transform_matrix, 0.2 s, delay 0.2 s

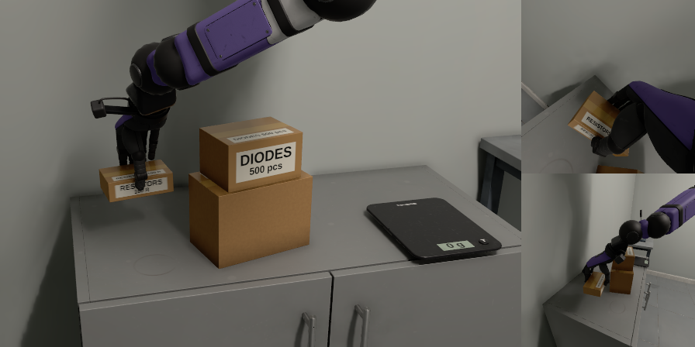R 442 345 127, 0 0 -100, 99 16 0, 65, tips 16 8 122, 21 89 123, 4 88 123, -12 88 119, -28 85 106. Camera -645 436 559, 89 -26 -37, -27 -96 2
matrix: -0.161 0.987 0.002 0.442 0.987 0.161 -0.004 0.345 -0.004 0.002 -1.000 0.127; gripper: 0.065; thumb: 0.016 0.008 0.122; index: 0.021 0.089 0.123; middle: 0.004 0.088 0.123; ring: -0.012 0.088 0.119; little: -0.028 0.085 0.106

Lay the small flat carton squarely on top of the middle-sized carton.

matrix: -0.160 0.987 0.002 0.442 0.987 0.160 -0.004 0.344 -0.004 0.001 -1.000 0.130; gripper: 0.050; thumb: 0.016 0.027 0.120; index: 0.021 0.079 0.124; middle: 0.004 0.083 0.122; ring: -0.012 0.086 0.119; little: -0.028 0.085 0.105
